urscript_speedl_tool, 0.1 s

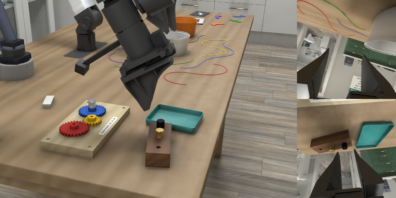R 0 313 681, 49 87 -6, 14 -1 99, 34. L 70 292 1175, 74 56 -36, 35 12 93, 75. Camera 394, 1 41 91, 100 -2 0

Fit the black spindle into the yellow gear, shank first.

speedl(in_tool([-0.017, -0.009, 0.012, 0.00, 0.02, -0.04]), a=5) # right
rq_move(141) # right
speedl(in_tool([0.000, 0.000, 0.000, 0.00, 0.00, 0.00]), a=5) # left
rq_move(0) # left
